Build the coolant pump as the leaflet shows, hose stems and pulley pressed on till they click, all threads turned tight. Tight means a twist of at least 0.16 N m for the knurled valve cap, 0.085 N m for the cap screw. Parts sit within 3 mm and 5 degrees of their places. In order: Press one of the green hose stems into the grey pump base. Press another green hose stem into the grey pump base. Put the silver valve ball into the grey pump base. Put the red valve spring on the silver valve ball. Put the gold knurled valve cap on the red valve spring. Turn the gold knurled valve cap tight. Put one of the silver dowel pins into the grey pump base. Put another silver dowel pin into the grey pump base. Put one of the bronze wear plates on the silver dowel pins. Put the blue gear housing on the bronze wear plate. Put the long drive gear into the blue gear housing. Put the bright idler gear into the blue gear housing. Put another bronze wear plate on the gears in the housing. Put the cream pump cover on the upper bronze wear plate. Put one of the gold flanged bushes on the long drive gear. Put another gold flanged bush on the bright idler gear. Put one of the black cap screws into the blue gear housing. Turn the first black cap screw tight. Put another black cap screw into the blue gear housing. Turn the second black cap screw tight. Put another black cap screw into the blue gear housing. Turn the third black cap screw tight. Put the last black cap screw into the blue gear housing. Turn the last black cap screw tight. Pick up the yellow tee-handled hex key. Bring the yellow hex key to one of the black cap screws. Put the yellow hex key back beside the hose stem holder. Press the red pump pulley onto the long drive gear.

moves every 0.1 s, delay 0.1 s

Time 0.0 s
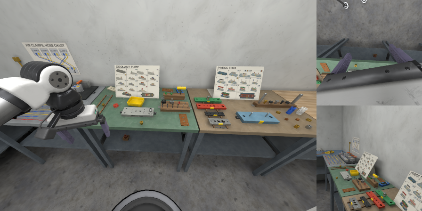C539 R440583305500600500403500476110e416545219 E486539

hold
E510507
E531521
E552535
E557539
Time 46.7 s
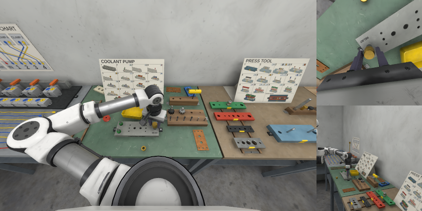C549 R496629326500600500401500513037e417568281 E500549

R499498500500445500500
R499498500500445500500
R500499500500444500500
R500499500500444500500
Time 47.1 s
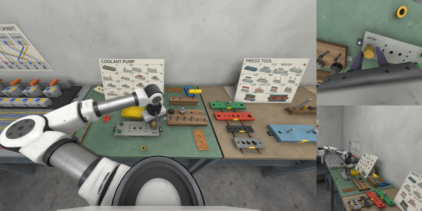C549 R496629326500600500417500444037e417566280 E500549

R500500500500445500500e500496499
R501500500500445500500
R501500500500445500500
R500500500500444500500
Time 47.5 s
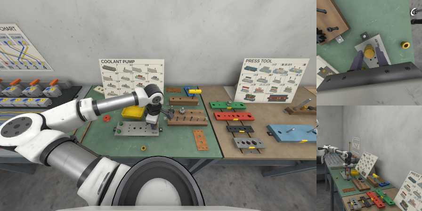C549 R496628326501600500496500400037e418562280 E500549

R500500500500444500500
R500500500501445500500
R500500500500445500500
R500500500500445500500
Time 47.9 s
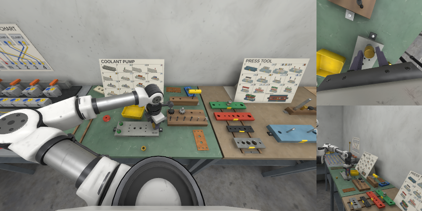C549 R496629326500600500571500429037e418557280 E500549

R500500500500444500500
R500500500500444500500
R500500500500445500500e503491500
R500500500500445500500
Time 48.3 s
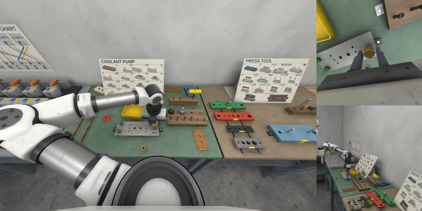C549 R496628326500600500600500505037e419553280 E500549

R500500500500445500500
R500500500500445500500
R500500500500444500500
R500500500500447500463e501497500
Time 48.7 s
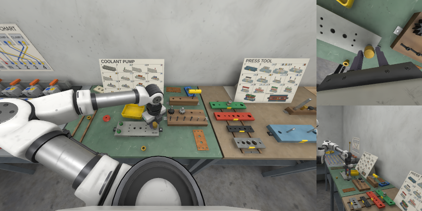C549 R496628326500600500572500569037e421549279 E500549

R500500501500461500500
R500500501500481500500e499503501
R500500500500514500500
R500500500500544500500
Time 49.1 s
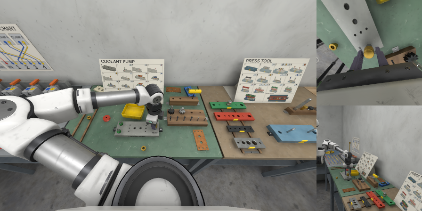C549 R496628326500600500526500596035e421549280 E500549

R500500501500557500500
R500500501500560500500
R500500501500560500500
R500500501500560500500e495516500
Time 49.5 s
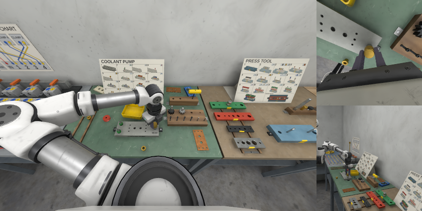C549 R496629326500600500589500546029e419553280 E500549

R500500501500560500500
R500500500500560500500
R500500500500560500500
R500500500500560500500
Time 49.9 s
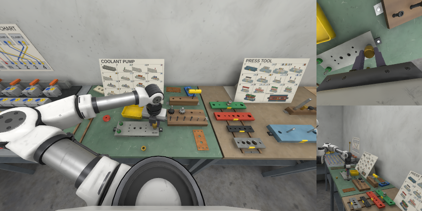C549 R496628326500600500595500470029e418558280 E500549

R500500500500560499500
R500500500500560500500
R500500500500560500500
R500500500500560500500
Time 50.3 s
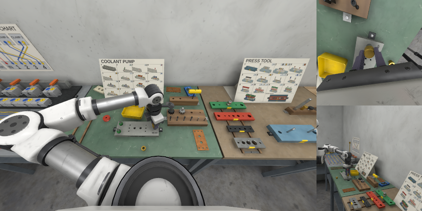C549 R496628326500600500526500403029e417562280 E500549

R500500500500560500500e499512501
R500500500500560500500
R500500500500560500500
R500500500500560500500
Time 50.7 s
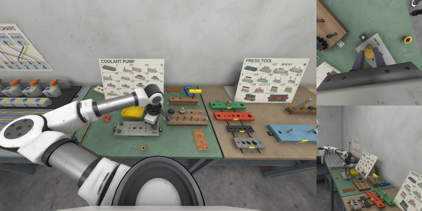C549 R496628326500600500441500419029e417566280 E500549

R500500500500560500500
R500500500500560500500
R500500501500559500500
R500500501500559500500
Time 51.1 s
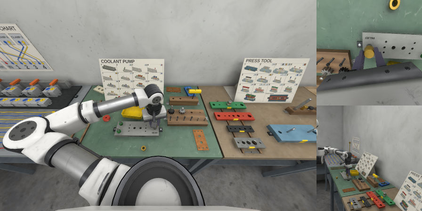C549 R496628326500600500400500496029e417569281 E500549

R500500501500560500500e499510501
R500500501500557500510
R500500501500542500508
R500500501500524500500
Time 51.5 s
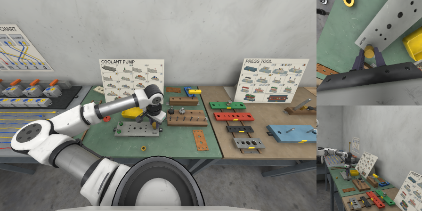C549 R496629326500600500425500566029e417573281 E500549

R500500501500511500500
hold
hold
hold
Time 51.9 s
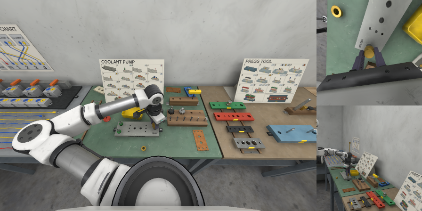C549 R496629326500600500442500581029e417573281 E500549

hold
hold
hold
hold
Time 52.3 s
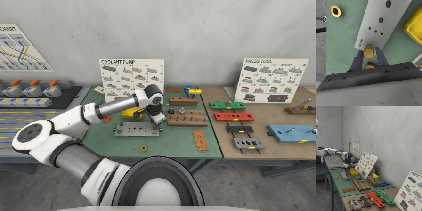C549 R496629326500600500442500581037e417573281 E500549

hold
R500500500500477500500
R499500500500454500500
R499500499500446500500
R500500499500445500500
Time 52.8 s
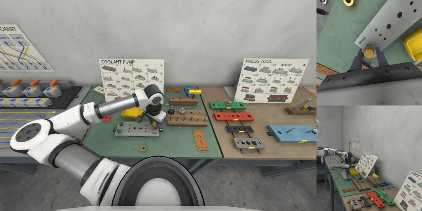C549 R496629326500600500408500540037e417571281 E500549

R500500500500445500500
R500500500500445500500
R500500500500445500500
R500500500500445500500
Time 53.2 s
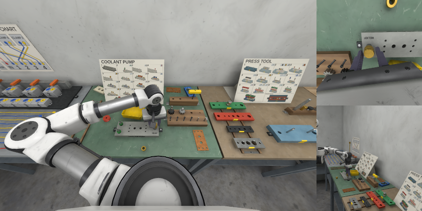C549 R496629326500600500408500460037e417568281 E500549

R500500500500445500500e500496499
R500500500500444500500
R500500500500444500500
R500500500500445500500
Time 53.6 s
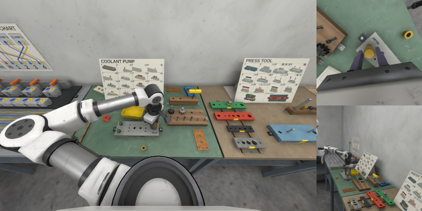C549 R496629326500600500468500405037e417565280 E500549

R501500499500445499500
R501500500500445499500
R500500500500445500500e501495500
R500500500500445500500
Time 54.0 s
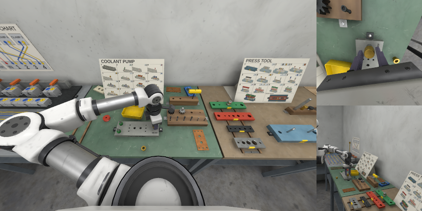C549 R496629326501600500547500412037e418562280 E500549

R500500500500445500500
R500500500500445500500
R500500500500445500500
R500500500500445500500
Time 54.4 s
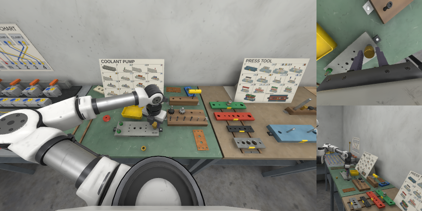C549 R496629326501600500597499475037e418558280 E500549

R500500500500445500500
R500500500500445500500
R500500500500445500500
R500500500500445500500e502493500
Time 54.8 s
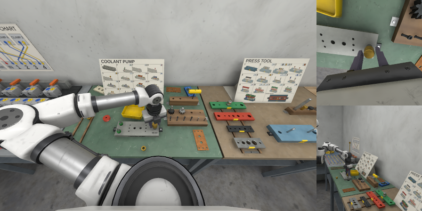C549 R496629326500600500584500554037e419553280 E500549

R500500501500445500500
R500500501500447500463
R500499500500461500500
R500500499500481500500
